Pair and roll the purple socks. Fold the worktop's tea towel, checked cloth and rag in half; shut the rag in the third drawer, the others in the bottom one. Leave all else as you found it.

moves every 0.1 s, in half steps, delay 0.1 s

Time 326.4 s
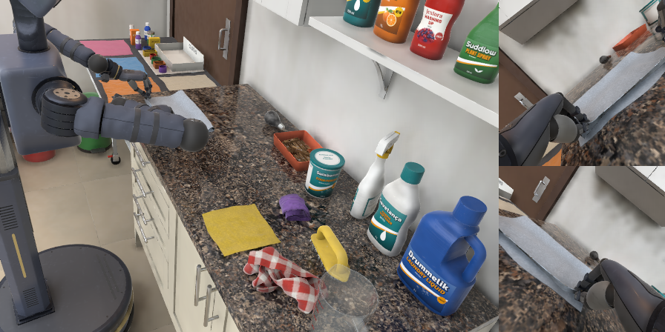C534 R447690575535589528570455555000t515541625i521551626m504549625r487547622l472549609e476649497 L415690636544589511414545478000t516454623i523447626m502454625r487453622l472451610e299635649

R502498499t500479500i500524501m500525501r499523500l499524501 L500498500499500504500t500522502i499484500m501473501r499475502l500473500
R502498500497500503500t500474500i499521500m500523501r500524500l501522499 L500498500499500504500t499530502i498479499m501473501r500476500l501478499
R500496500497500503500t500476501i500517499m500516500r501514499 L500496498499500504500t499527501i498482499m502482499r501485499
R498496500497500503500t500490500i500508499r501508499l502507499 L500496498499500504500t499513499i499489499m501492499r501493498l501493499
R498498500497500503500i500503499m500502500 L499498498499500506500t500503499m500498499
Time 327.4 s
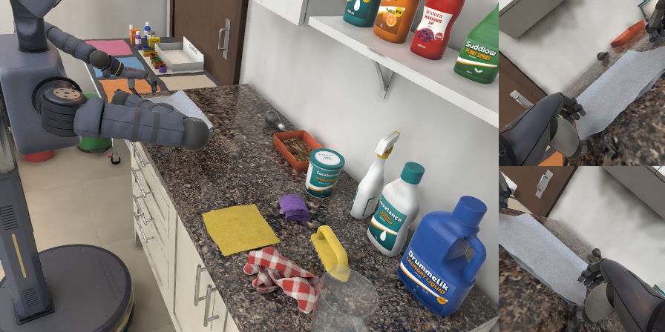C534 R447688574530593524573462557045t515517624i521576625m504577626r487577622l473578609e476647496 L414689636537592509411538477044t515482624i521424625m504424625r487424621l472421609e299635649

R498494500497500503500 L500494500499500506500
R500492500497500503500 L498492500499500506500
R499492498497500503500 L499492498499500504500
Re502490500 L499494498
hold
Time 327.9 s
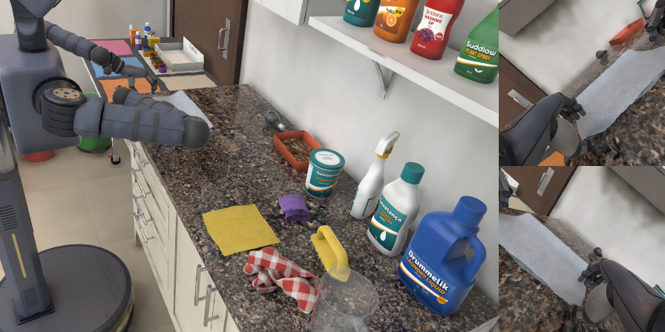C534 R447687574527594521574466558045t515517625i521576625m504577626r487577622l473578609e477646496 L414687636533594508409534477044t515482624i521424625m504424625r487424621l472421609e300635649

hold
hold
R499498498497502505500 L496500499499500506500
R493498494491502510500 L490498498497500512500
R491496494491502510500 L488498497497500514500
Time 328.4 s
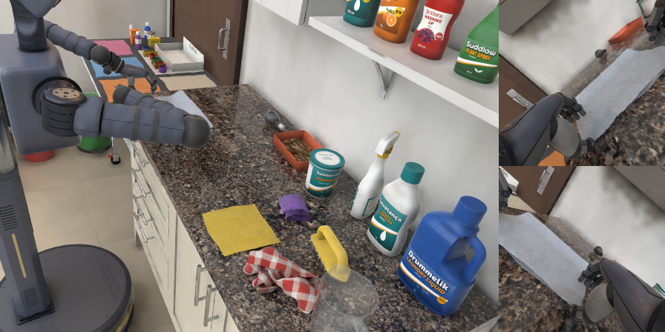C534 R446687573525595520575469558045t515517625i521576625m504577626r487577622l473578609e477645496 L413687636531595508408532477044t515482624i521424625m504424625r487424621l472421609e300635649

R493494494491504510500 L489498495497500514500
R496494493491504510500 L491496496497500514500
R496492493493506511500 L492494498497500514500
R498488491493508511500e501484504 L492490498497500512500
R498484491493510511500e500472510 L492484498497500512500
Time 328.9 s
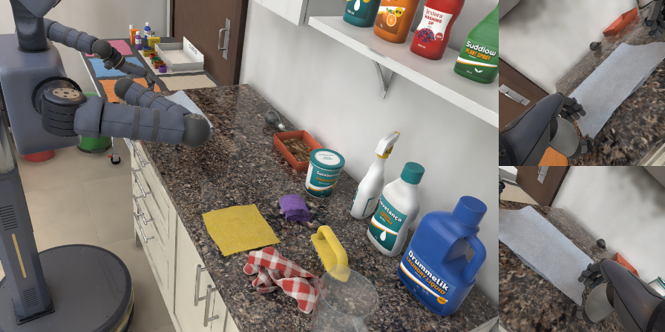C534 R444685571516598512580481557045t515517625i521576625m504577626r487577622l473578609e477645497 L410686635519598505405519476044t515482624i521424625m504424625r487424621l472421609e300634650

R500478490494512507500e502462511 L494478499498500508500
R503474488497512503500e503454507 L498474500499500504500
R507468487498510501500e504442501 L500468500500498502500
R512462484500510500500e503438495 L502462499500496502500e502502500
R517456481500512500500e499428485 L504454499500494500500e509496506
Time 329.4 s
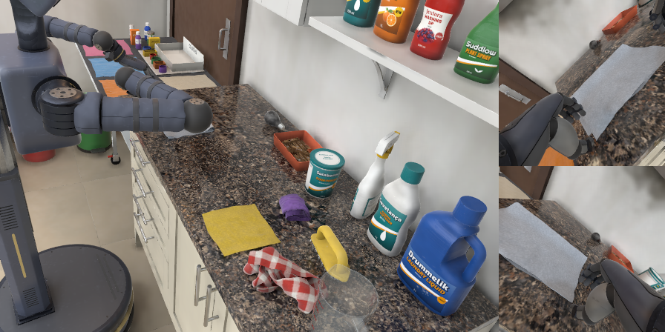C534 R445678568512599507586486549045t515517625i521576625m504577626r487577622l473578609e477634498 L409679635514599504404514475044t515482624i521424625m504424625r487424621l472421609e301633650

R521448480500512500500e497414479 L506448501500490500500e512490509
R523444479500512500500e492410471 L508440502500488500500e521490509
R525444479500512500500e489418467 L510442500500490500500
R517464488e491448477 L508462502500494500500
L504486501
